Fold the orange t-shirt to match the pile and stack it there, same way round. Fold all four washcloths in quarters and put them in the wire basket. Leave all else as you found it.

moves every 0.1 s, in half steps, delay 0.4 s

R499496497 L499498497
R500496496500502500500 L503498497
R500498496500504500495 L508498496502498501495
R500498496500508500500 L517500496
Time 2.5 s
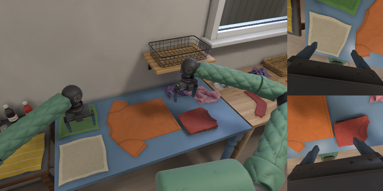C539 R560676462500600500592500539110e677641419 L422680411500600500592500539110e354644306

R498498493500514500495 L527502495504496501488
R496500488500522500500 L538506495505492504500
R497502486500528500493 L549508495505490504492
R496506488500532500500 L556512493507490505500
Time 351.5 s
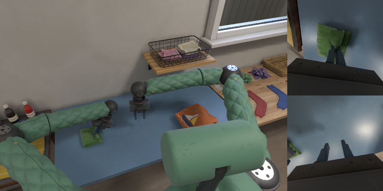C539 R494702447500600499599500513039e619636463 L425723435450585482580553527007e372636355

L508490501
L512490502501500498500
L510492502501500496500
L506494500502500494503
L512496502503500491500e501504503
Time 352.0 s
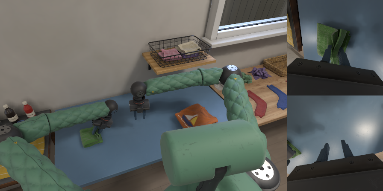C539 R494702447500600499599500513039e619636463 L426722435450585482580553527024e372636355

L519496505504500489500
L523496506505500487500
L525498507505500487500
L525498507505500487500
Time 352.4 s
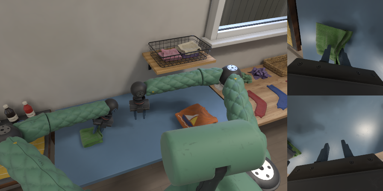C539 R494702447500600499599500513039e619636463 L428722435453587483582550528027e372636355

L523498506505500487500
L516494504503500491500
L510492502502500494503
L510486502502500494500
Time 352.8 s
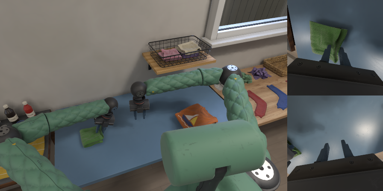C539 R494702447500600499599500513039e619636463 L433722437462591486586541529027e371637355

L512482502503500493500
L510474502503500491500
L505466498504500489504
L493452489506500485500
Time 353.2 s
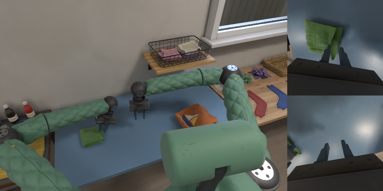C539 R494702447500600499599500513039e619636463 L436721438468594488589535530027e371639354

L478442479507500481503e470494444
R495496496 L467442468508500479500e464494429
R489496496501498498500 L461448462507500481500e466498425
R472498494501496496500 L454456457505500487500
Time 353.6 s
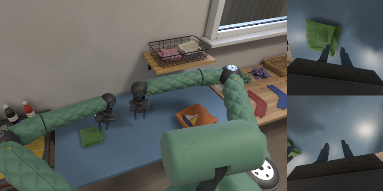C539 R494702447500600499599500513039e619636463 L437715438475596490591527531034e369638351

R457498490501494496500 L452462452503500493505
R440498484501494496500 L450468445502500494500
R429498484501494496503 L446470437502500494500
R418498480501494496500e399500503 L444472432502500494500e477504413
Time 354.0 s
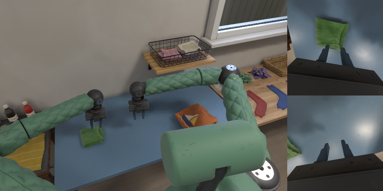C539 R492702447501600500599499514039e617636463 L429704432489599496594512532037e361636335

R414496479501496496500e394498499 L447474431502500494505e481502412
R412496478501496496500e393500494 L449476432501500496500
R411498480501494496500 L449480430501500496503
R411498480501494496500 L452482433502500494500
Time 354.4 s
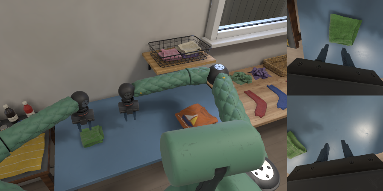C539 R478702444505600501598495519042e602636465 L418697420493600498595507532042e355637316

R412498478501494496500 L458484435502500494500
R410500477503492497500 L467488441
R405502475503492497500 L472490445498500499504
R399506473502492494500 L473492445
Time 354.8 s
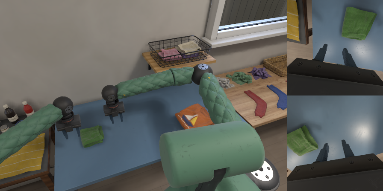C539 R459702440508600501597492522042e581634464 L406693405497600499595503532050e351638295

R401508474502492494500e379510457 L475494446500500500500e503508441
R405510473502492494500 L478494445
R414510474501492496500 L482492446500500500504
R429516480501494496500 L486494452
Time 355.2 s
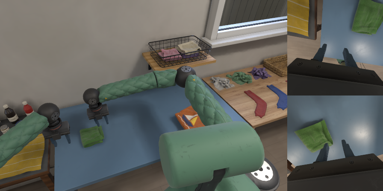C539 R438703435512599503595488527042e558635459 L398692392500600500595500532054e350641278

R444518485 L488494457
R461518490 L492496463
R471518491 L495496468
R479516492 L497496473
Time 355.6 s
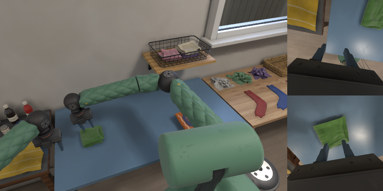C539 R417706430516599505593483533042e536636451 L392691381500600500595500532058e351643264

R484514492 L499496480500500500503
R491510497 L500496487
R495506496 L503496493
hold
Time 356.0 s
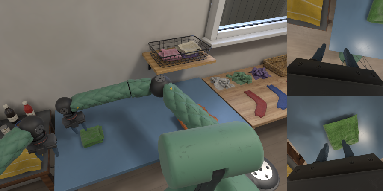C539 R409710428517598505593482533042e525639445 L390691374500600500595500532058e352646255

L503496499
hold
hold
hold
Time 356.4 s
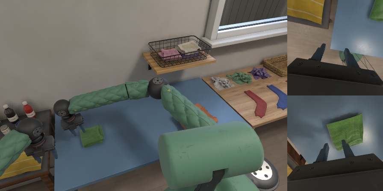C539 R406713427517598505593483533042e522641444 L390691371500600500595500532061e353647251

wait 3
L504496500
hold
L504496500
hold
hold
R503498499
R506512502
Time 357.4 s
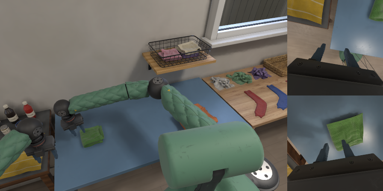C539 R406713427516598505593483533042e522641444 L390691371500600500595500532061e353647251

R509528503
R512538502
R512536502502500501497
R512536502
R510532502
R508522501
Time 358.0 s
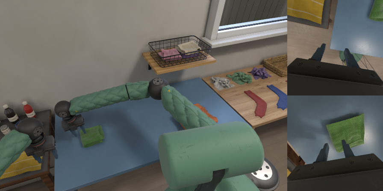C539 R407716428516599505593483533042e523643444 L390691371500600500595500532061e353646252

R504510501
R502504501
hold
R504500500
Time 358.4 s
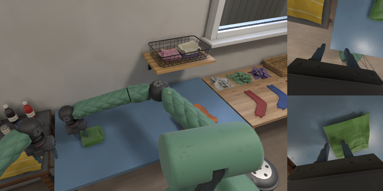C539 R409724428516598506593483533039e524647445 L390691371500600500595500532061e353646251

hold
R504502500
R504502500500500500495
R506502500
R508502501500500500490
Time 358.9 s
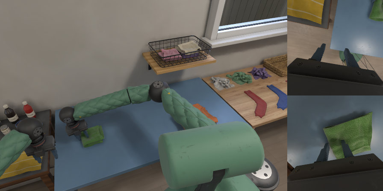C539 R409726429516598506593483533039e524648445 L390691371500600500595500532061e353646252

hold
R506502500499500502492
R508502501
R508504501499500502494
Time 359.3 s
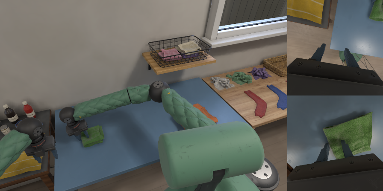C539 R409726429517598506593482533034e524648445 L390691371500600500595500532061e353646252

R508502501
R508502501498500499492
hold
R506506500500500500494
